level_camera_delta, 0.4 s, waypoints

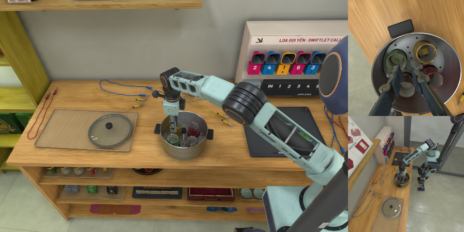R -24 871 752, 1 100 2, 21 -3 98, 23. Base. Camera 1006, -2 73 68, 100 3 0

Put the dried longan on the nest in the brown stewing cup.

R643489541507520495507
